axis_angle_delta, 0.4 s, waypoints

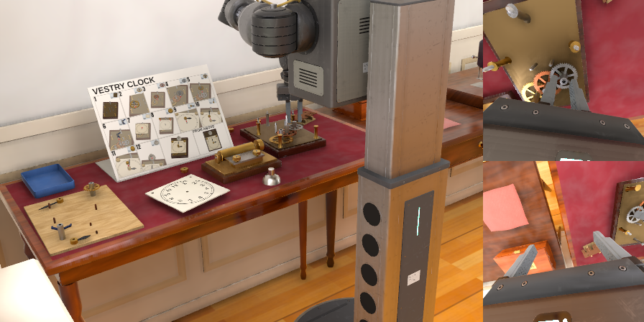R 412 -336 227, 0 0 -100, 0 100 0, 110. L 449 -80 81, 0 0 -100, -50 -87 0, 25. Base. Camera -1063 1053 738, 79 -48 -39, -54 -84 -5

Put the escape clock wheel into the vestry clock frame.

right position: 0.0 0.0 0.0
left position: 0.0 5.0 6.4; gripper: 3.3
base: 0.0 0.0 0.0
